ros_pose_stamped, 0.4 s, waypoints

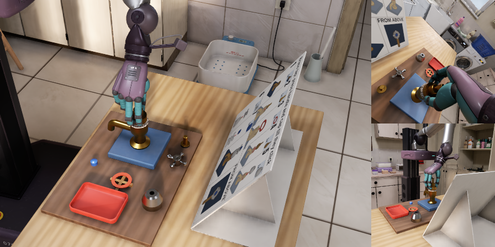R 538 -243 131, -1 0 -100, 4 -100 0, 33, tips 17 21 125, 25 69 125, 6 70 125, -10 42 56, -22 42 51. Camera 860 -1102 946, -17 72 -68, 97 25 2
pose: {position: {x: 0.5382, y: -0.2433, z: 0.1308}, orientation: {x: -1.000, y: -0.020, z: 0.006, w: 0.002}}
gripper: {position: 0.0332}
thumb: {thumb_x: 0.0171, thumb_y: 0.0213, thumb_z: 0.1245}
index: {index_x: 0.0246, index_y: 0.0693, index_z: 0.1252}
middle: {middle_x: 0.0064, middle_y: 0.0697, middle_z: 0.1248}
ring: {ring_x: -0.0104, ring_y: 0.0422, ring_z: 0.0565}
little: {little_x: -0.0220, little_y: 0.0419, little_z: 0.0512}

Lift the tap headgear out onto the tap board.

pose: {position: {x: 0.5373, y: -0.2429, z: 0.1317}, orientation: {x: -0.869, y: -0.496, z: 0.004, w: 0.001}}
gripper: {position: 0.0184}
thumb: {thumb_x: 0.0174, thumb_y: 0.0538, thumb_z: 0.1139}
index: {index_x: 0.0222, index_y: 0.0545, index_z: 0.1210}
middle: {middle_x: 0.0060, middle_y: 0.0563, middle_z: 0.1198}
ring: {ring_x: -0.0104, ring_y: 0.0432, ring_z: 0.0555}
little: {little_x: -0.0215, little_y: 0.0416, little_z: 0.0513}
